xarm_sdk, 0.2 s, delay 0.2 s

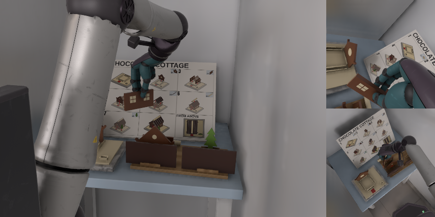R 590 -6 208, 5 4 -100, 66 75 7, 3, tips 15 37 124, 24 56 125, 6 55 125, -10 43 56, -22 41 51. Base. Camera -307 -244 430, 94 18 -28, 19 -98 2
arm.set_servo_cartesian([589.5, -6.3, 207.5, 176.1, 0.7, 138.3])
arm.set_gripper_position(27)
arm.move_thumb(15.2, 37.5, 124.2)
arm.move_index(24.1, 55.6, 125.3)
arm.move_middle(5.8, 55.4, 125.0)
arm.move_ring(-9.7, 42.9, 55.7)
arm.move_little(-22.0, 41.4, 50.9)
base.move(0.0, 0.0, 0.0)

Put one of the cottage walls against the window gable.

arm.set_servo_cartesian([577.0, 88.9, 213.7, 176.4, 0.2, 158.2])
arm.set_gripper_position(4)
arm.move_thumb(16.4, 52.7, 119.0)
arm.move_index(22.4, 47.8, 122.4)
arm.move_middle(5.4, 47.5, 121.2)
arm.move_ring(-9.8, 43.1, 55.6)
arm.move_little(-21.6, 41.5, 50.9)
